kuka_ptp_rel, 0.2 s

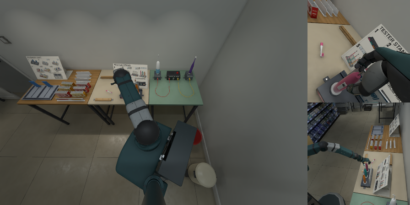R joints 37 79 58 6 8, 650 -425 191, 6 6 -100, 72 -69 0, 44, tips 15 17 124, 24 77 125, 7 76 125. Torso joints 937. Base. Head -64 57. Camera -29 110 1055, 24 -48 -84, -90 -44 0

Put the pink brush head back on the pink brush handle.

PTP_REL {A1 -0.01, A2 -3.97, A3 2.69, A4 1.64, A5 0.55}
GRIP(38.0)
SET_thumb({thumb_x -0.1, thumb_y 5.9, thumb_z 0.0})
SET_index({index_x 0.0, index_y -5.1, index_z 0.0})
SET_middle({middle_x 0.0, middle_y -4.9, middle_z 0.0})
